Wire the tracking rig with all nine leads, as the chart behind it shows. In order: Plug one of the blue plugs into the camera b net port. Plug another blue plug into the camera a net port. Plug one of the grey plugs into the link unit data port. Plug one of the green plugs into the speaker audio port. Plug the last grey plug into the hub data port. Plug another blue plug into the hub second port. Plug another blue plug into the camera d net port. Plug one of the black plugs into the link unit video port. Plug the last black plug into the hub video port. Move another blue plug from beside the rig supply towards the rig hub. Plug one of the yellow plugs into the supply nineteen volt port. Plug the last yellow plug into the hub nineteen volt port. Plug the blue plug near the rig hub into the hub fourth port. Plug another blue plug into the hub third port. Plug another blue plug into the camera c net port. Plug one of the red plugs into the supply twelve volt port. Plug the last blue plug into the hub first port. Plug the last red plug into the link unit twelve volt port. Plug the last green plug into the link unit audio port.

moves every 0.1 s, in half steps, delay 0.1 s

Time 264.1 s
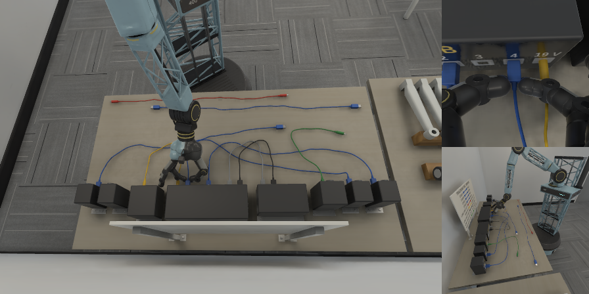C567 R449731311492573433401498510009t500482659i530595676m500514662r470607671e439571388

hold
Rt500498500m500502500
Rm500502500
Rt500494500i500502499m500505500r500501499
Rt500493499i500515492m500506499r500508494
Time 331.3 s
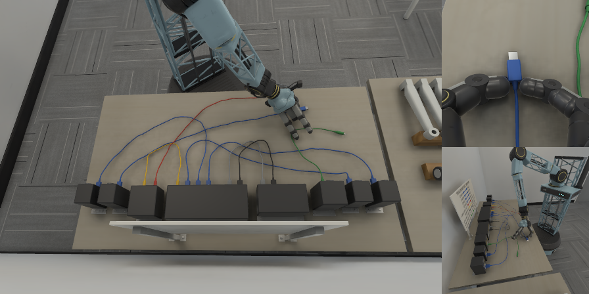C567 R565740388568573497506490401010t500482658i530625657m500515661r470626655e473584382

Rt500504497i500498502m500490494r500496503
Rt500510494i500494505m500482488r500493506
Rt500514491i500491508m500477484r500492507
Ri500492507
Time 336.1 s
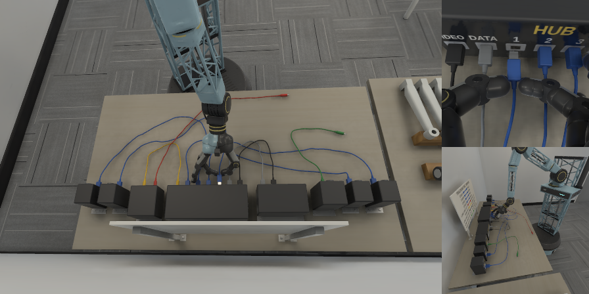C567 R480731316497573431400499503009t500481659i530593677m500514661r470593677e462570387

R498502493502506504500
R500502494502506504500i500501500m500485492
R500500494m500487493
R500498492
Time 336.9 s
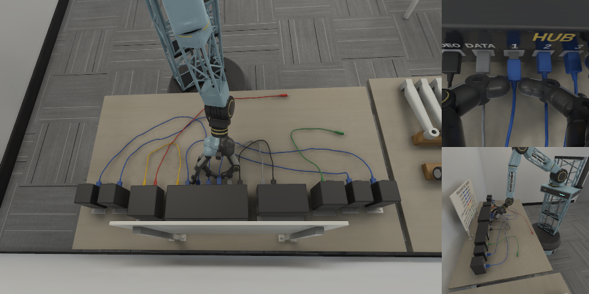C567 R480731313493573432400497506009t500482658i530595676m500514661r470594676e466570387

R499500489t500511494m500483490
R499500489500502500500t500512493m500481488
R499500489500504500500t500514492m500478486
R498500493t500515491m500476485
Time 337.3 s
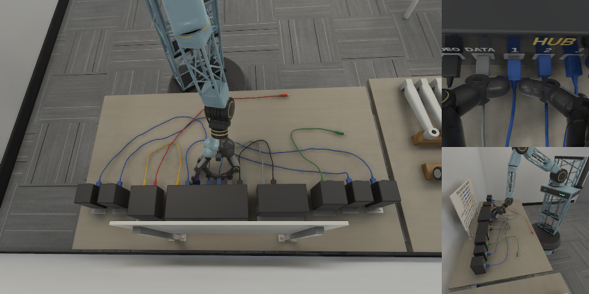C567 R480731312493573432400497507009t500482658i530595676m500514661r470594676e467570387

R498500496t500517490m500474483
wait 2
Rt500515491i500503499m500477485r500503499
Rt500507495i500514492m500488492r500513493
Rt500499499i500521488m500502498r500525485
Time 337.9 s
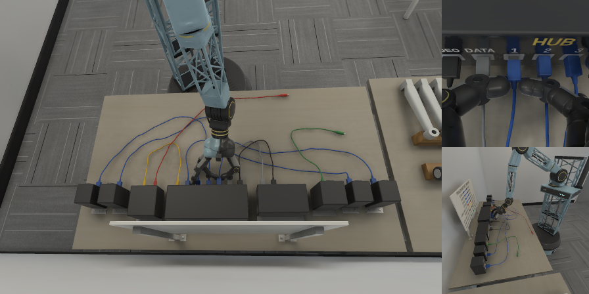C567 R480731312492573432400497508009t500482659i530595676m500514661r470595676e467570387

Rt500496500i500521487m500507499r500521487
R500500497t500495500i500518487m500508499r500515490
Rt500495500r500510492
Rt500496500m500502500r500509492
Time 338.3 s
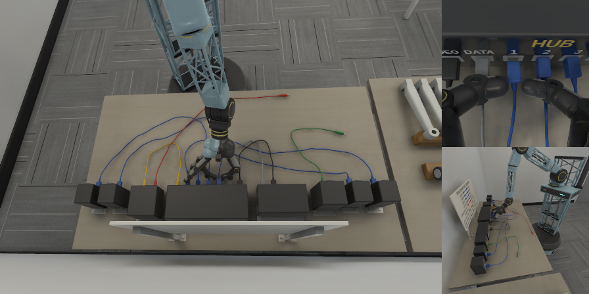C567 R479731311492573432400497508016t500479658i530619662m500519660r470618662e467570387

Rr500507493
R503498511i500501499r500506495
R506494529
R521486551t500500501
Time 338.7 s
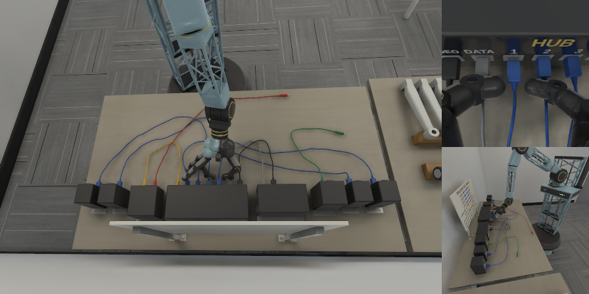C567 R480731312492573432400497508022t500476657i530624657m500521660r470626656e467570387

R544478574t500501500r500501499
R553470579r500499501
R545458570r500497503
R530458551t500501500
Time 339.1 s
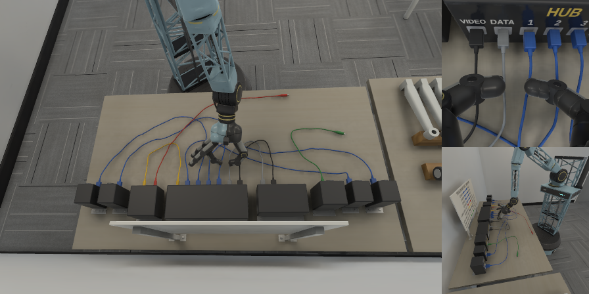C567 R487727326492573432400497508021t500476658i530624657m500521660r470628654e472564391

R513466530
R504478514
R500490506
hold
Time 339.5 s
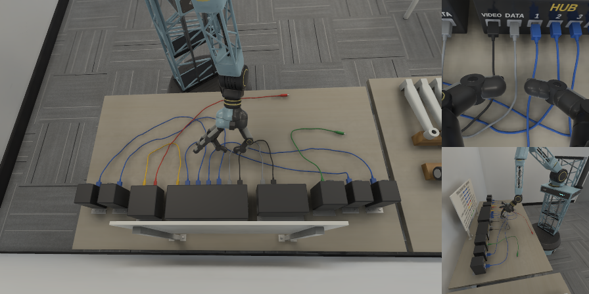C567 R491719334492573432400497508021t500477658i530624657m500521660r470625657e476556397

R503500500
hold
R499500499t500498503m500502503
Rt500484513m500517513
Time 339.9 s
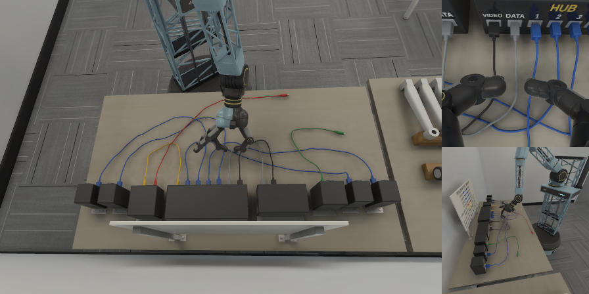C567 R492719335492573432400497508021t500477658i530624657m500521660r470625657e476556397

Rt500459522m500542521
Rt500443517m500557516
Rt500447506m500551505
hold
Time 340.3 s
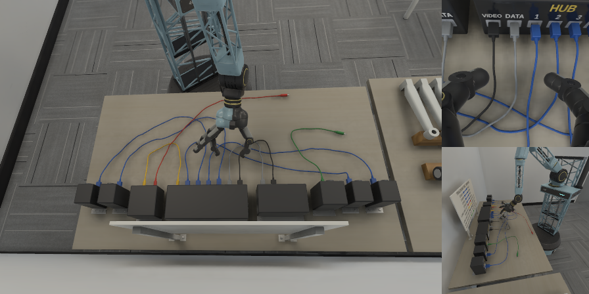C567 R491719334492573432400497508093t500443679i530624657m500560681r470625657e476556397

Rt500482496m500513497
hold
Rt500496498m500502499
R494500495t500503499m500498499
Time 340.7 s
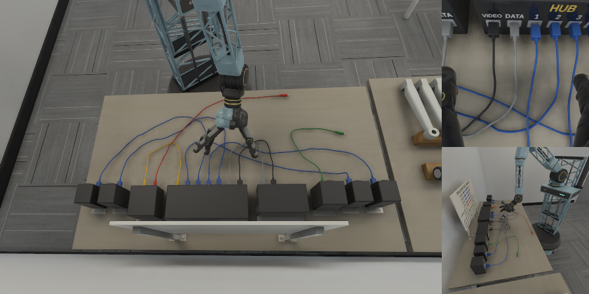C567 R491719334492573432400497508152t500408677i530624657m500590679r470625657e476556397

R482498487t500507499m500494499
R467496474501502501500t500509500m500491500
R454494462503504505500t500510500m500490500
R455496463503504505500t500510500m500490500
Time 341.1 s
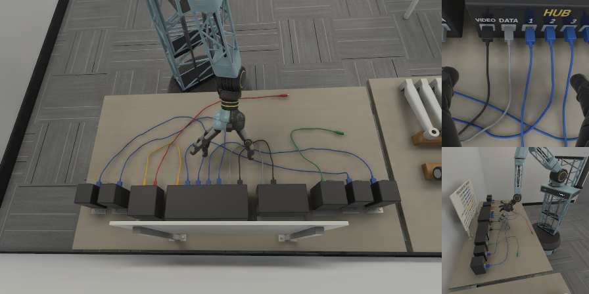C567 R486718330490573433401495509143t500416676i530624657m500582678r470625657e473555397

R467496474t500508500m500489500
R478498486501502501500t500507499m500489500
Rt500506499m500489500
Rt500506499m500489500
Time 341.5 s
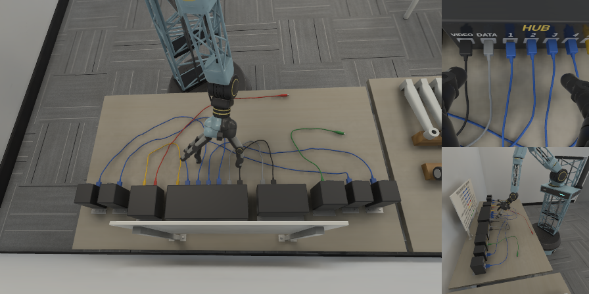C567 R480718325488574434401493511122t500425677i530624657m500570678r470625657e471555397

Rt500507500m500489500
Rt500508500m500489500
R500500500t500509500m500489500
Rt500509500m500488500
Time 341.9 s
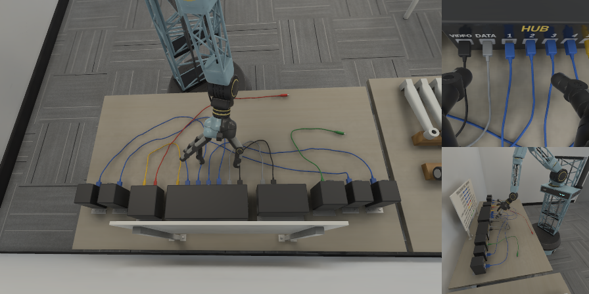C567 R480718325488574434401493511101t500432676i530624657m500557678r470625657e471555397

Rt500509500m500488500
Rt500509500m500488500
Rt500509500m500488500
Rt500509500m500488500
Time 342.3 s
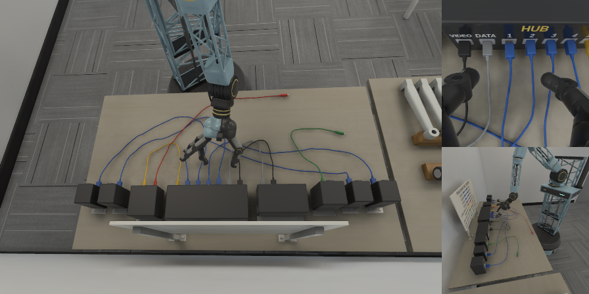C567 R480718325488574434401493511078t500442676i530624657m500543678r470625657e472555397

Rt500509500m500488500
Rt500510500m500488500
Rt500511500m500489500
Rt500512500m500494500
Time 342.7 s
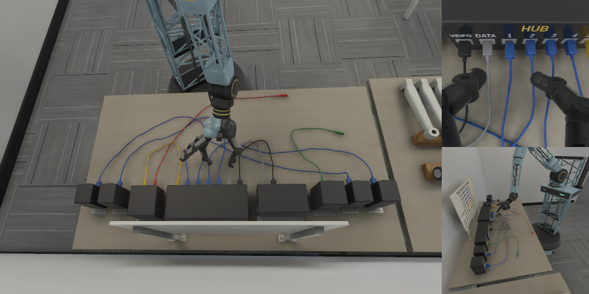C567 R480718325488574434401493511054t500452676i530624657m500529678r470625657e472555397

Rt500512500m500494500
Rt500512500m500496500
Rt500512500
Rt500513500
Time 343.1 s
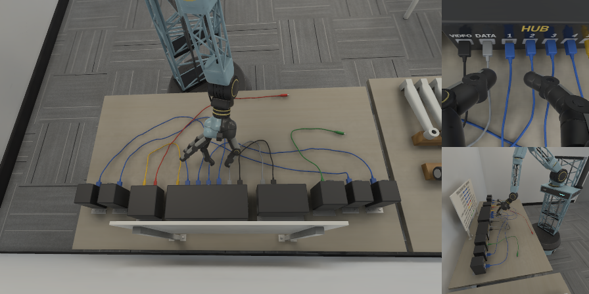C567 R480718325488574434401493511030t500467676i530624657m500520678r470625657e472555397

Rt500502499m500496499
Rt500501500m500499500
R500504494t500503500
R501512484t500505500m500501500
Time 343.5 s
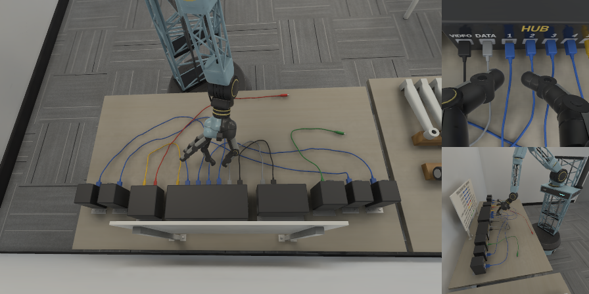C567 R480718325488574434401493511021t500473676i530624657m500517678r470625657e472555397

R500520476t500505500
R501526469t500504499i500499501m500494498r500499501
R498522472t500510496i500494505m500484493r500493506
R499514480t500502500i500500499m500501500r500499500
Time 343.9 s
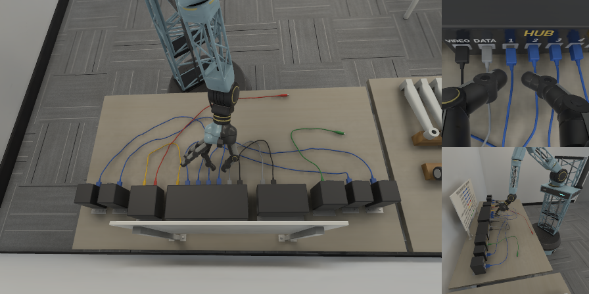C567 R480722320488574434401493511016t500478676i530624657m500517678r470625657e472560394

R500506492i500502498r500501499
Rt500497502m500510504
hold
hold
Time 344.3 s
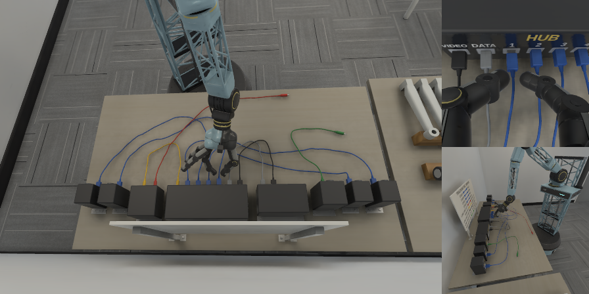C567 R480724317488574434401493511013t500480675i530625657m500517677r470624657e472562392

R500518494
R499536489499500501500
R498532490
R500514497
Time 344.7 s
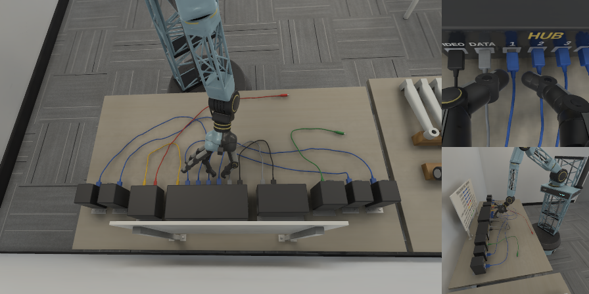C567 R480728316487574434401493511015t500480676i530625656m500518678r470624657e472566390

R500502500
hold
Rt500502500m500498500
Rt500505500m500495500
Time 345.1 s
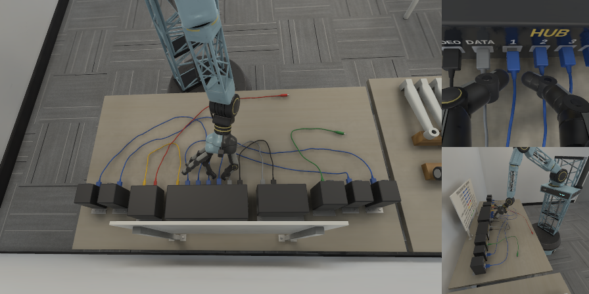C567 R480730315487574434401493511015t500480676i530625656m500518678r470624657e472568389

hold
Rt500505500m500495500
Rt500502500m500495500
Rt500499500m500495500
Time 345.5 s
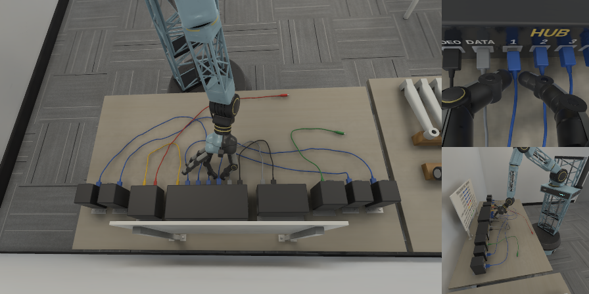C567 R480730316487574434401493511007t500483676i530625656m500514678r470624657e472568389

Rt500502499m500498499
Rt500508497i500496503m500491496r500497503
Rt500509497i500493506m500490495r500493506
R498498496t500509497i500493506m500490495r500493506
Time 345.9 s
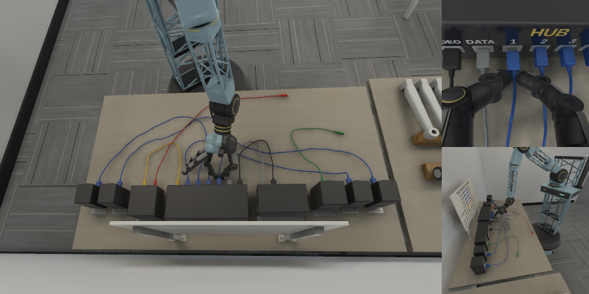C567 R480730316487574434401493511002t500485676i530623658m500510678r470623658e472568389

R500496492i500492506m500489495r500492506
R499496489t500509497i500492506m500487495r500492506
R499498486t500509496i500492506m500486494r500492506
R498498482t500510496i500492505m500485493r500493505
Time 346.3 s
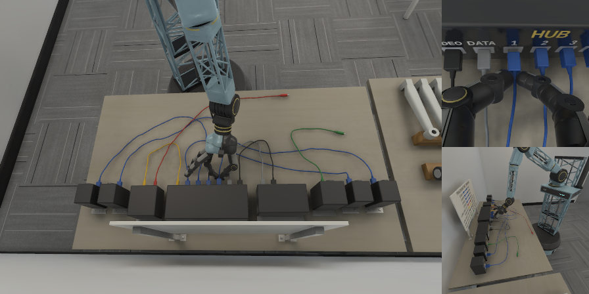C567 R480730315487574434401493511001t500486675i530615665m500511677r470615665e472568389

R496498480t500511496i500493505m500484493
R496498478i500496503m500483493r500499501
R496498478t500512495m500482492
R495498485t500513495m500481491r500501499
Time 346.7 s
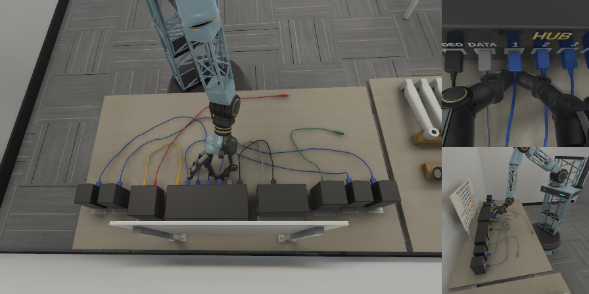C567 R480730315488575434401493510001t500486675i530607670m500511677r470609669e473568389

R495498490i500501499m500480491r500503498
Rt500514494m500479490r500502498
Ri500500499m500478489r500499500
Rt500516493i500498501m500476488r500499500
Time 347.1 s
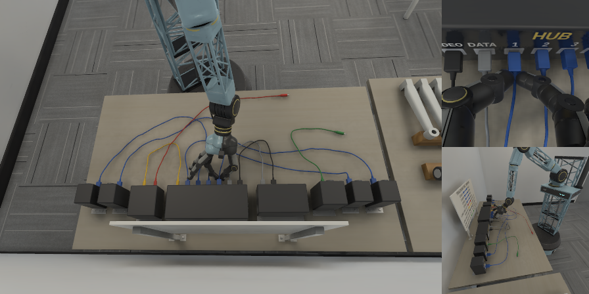C567 R480730315488574434401493510001t500486675i530607670m500510677r470611668e472568389

Ri500497502r500496502
Rm500475488r500495503
Rt500511495i500504498m500483492r500501500
Rt500501499i500514491m500497498r500511492
Rt500494501i500516489m500507501r500516489
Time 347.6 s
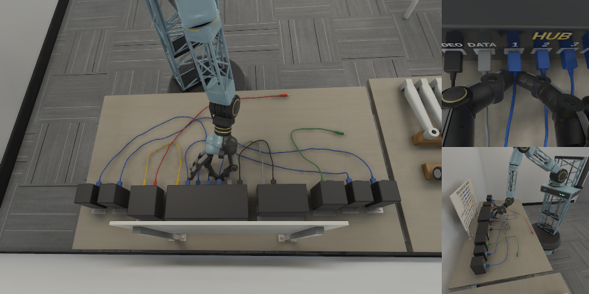C567 R480730315488574434401493510001t500486675i530605671m500510677r470607670e472568389

Rt500493501i500512490m500509501r500514489
Rt500492501i500507494m500509501
Rt500494501i500505496m500506501
R499500499m500501500
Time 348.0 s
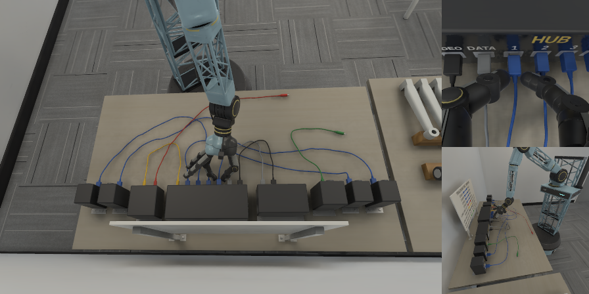C567 R480729313487574434401493511016t500479676i530619662m500519678r470624658e472568389

R501498501i500504496
R502498507
R502496513m500499500
R502500510t500501500
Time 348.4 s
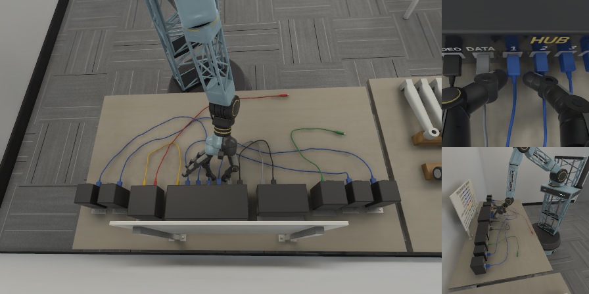C567 R480729314487574434401493511019t500478676i530624658m500519678r470624657e472568389

R500504503
R499506499t500502500
hold
hold
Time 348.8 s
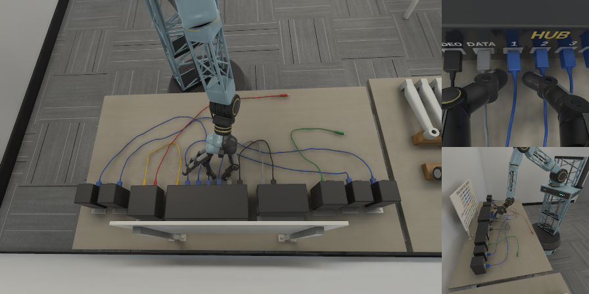C567 R480730315487574434401493511017t500478676i530624657m500519678r470624657e472568389

Rt500502500m500498500
Rt500505500m500495500
Rt500506500m500495500
Rt500506500m500495500
Rt500506500m500495500
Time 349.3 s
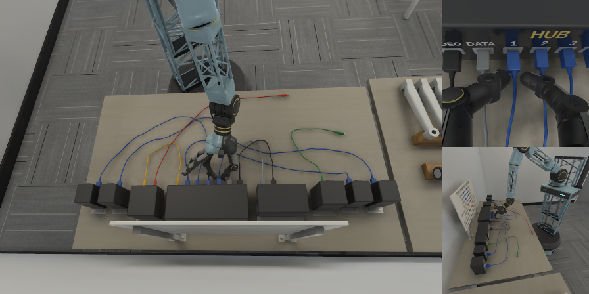C567 R480730315487574434401493511010t500482676i530624657m500515678r470624657e472568389

Rt500500499m500495500
Rm500495500
Rt500507497i500499501m500492496r500499500
Rt500517493i500494505m500479489r500495505
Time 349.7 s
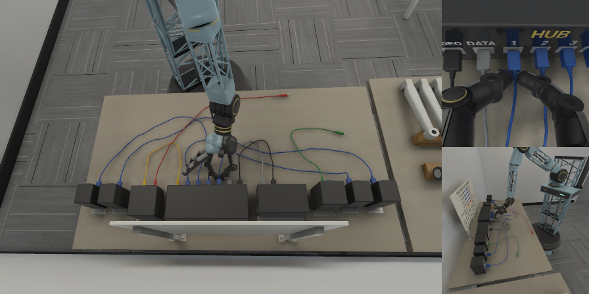C567 R480730315487574434401493511004t500484676i530624657m500511679r470624657e472568389

Rt500524489i500493506m500470482r500493506
Rt500517493i500492506m500477488r500492506
R498498496t500512495i500492506m500484492r500492506
R498496493i500492506r500492506
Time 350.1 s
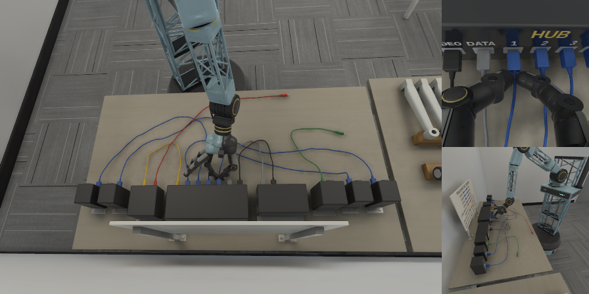C567 R480730315487574434401493511001t500486675i530618662m500510678r470617663e472568389

R498496490t500513495i500492505m500482491r500492505
R499498489t500516494i500492505m500478489r500492505
R498498485t500518492i500492505m500474487r500492505
R496498480t500520491i500492505m500471484r500492505
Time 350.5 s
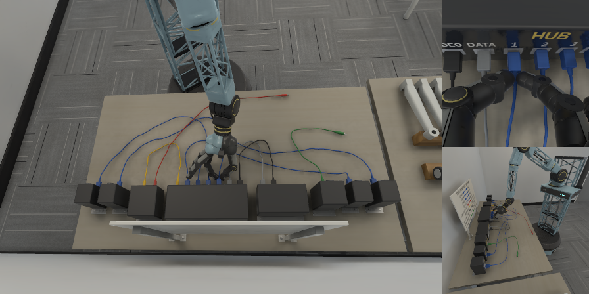C567 R480730315487574434401493511001t500487675i530608669m500511678r470607670e472568389

R497498479t500522490i500492505m500468482r500492505
R498498482t500524488i500492504m500465479r500494503
R497498489r500497501
R496498496
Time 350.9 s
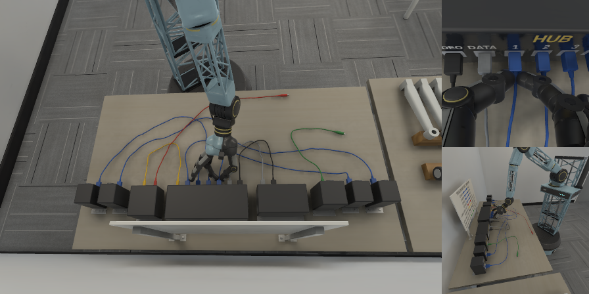C567 R480730314487574434401492510000t500488675i530599675m500511678r470599675e473568389

Ri500498501r500498501
R497498495r500497501
hold
hold
Rt500521490i500502499m500468482r500503499
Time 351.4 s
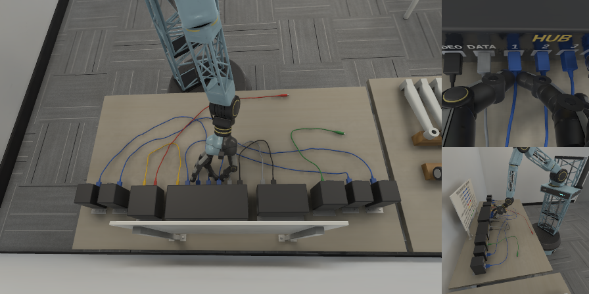C567 R480730314487574434401493511000t500487675i530595676m500511678r470594676e472568389

Rt500509495i500514492m500484491r500514492
Rt500495500i500524486m500502499r500521487
Rt500490500i500522486m500509500r500524484
Rt500489501i500516489m500511501r500518488
Rt500490501i500506495r500511492
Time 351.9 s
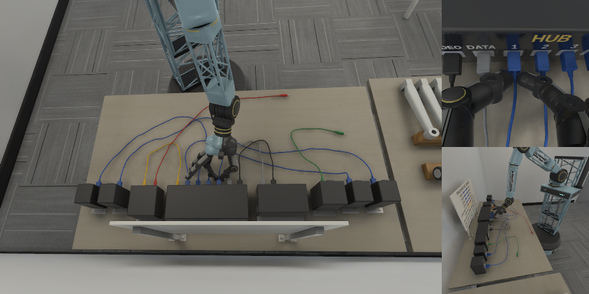C567 R480730314487574434401493511010t500482675i530618663m500515677r470617663e472568389

Rt500493501i500505496m500503501
R503500500i500504496
R505496510t500496501i500502498
R507490528i500503497e508486509
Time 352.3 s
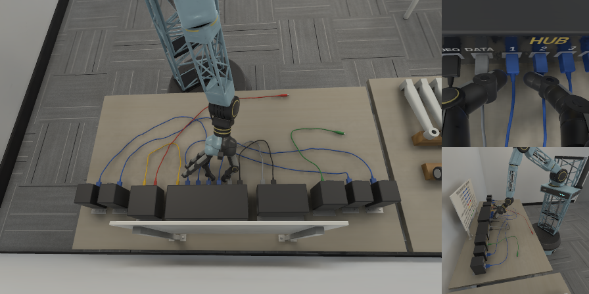C567 R479729313487574434401493511020t500477675i530623659m500521678r470625657e472568389

R521482551e518476516
R545474572t500501500i500504496e533466526
R554464578t500503500e540458533
R545456570e535452539
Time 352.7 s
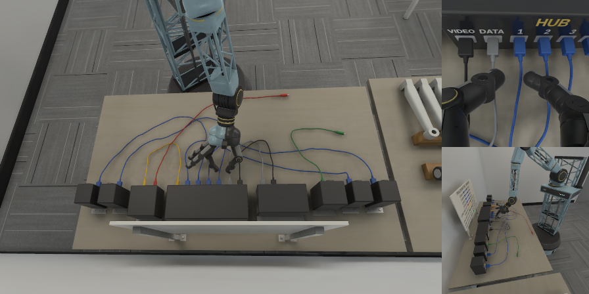C567 R485726324487574434401493511023t500474676i530622659m500521678r470625657e476563392

R529456552i500503497e525454535
R513466533e513466528
R507478517i500503497e505478518
Re502492507
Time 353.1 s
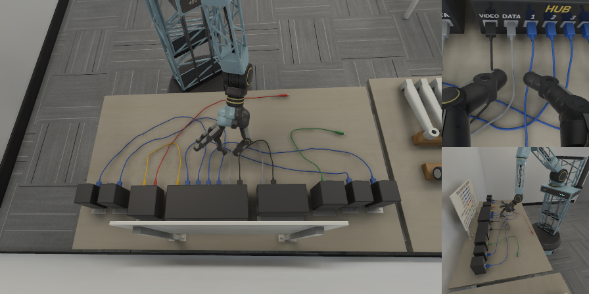C567 R492717336487574434401493511020t500477676i530621660m500521678r470625657e481554400

hold
Ri500503497
hold
Rt500497501m500503501
